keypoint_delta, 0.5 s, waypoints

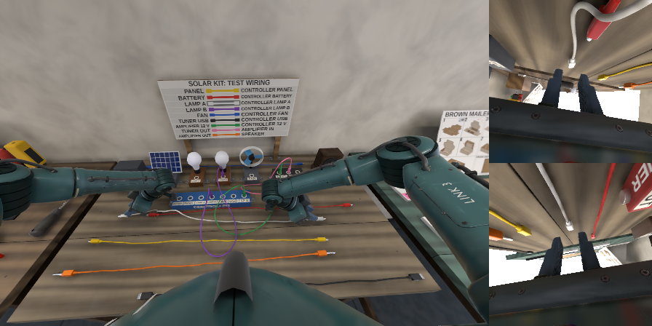R 240 521 315, 76 65 5, -6 0 100, 25. L -416 521 334, -76 64 -9, 11 -1 -99, 25. Base. Camera 568, 0 67 75, 100 0 0

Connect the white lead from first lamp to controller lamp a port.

R535532502 L465532503506501487499500486 B500500500
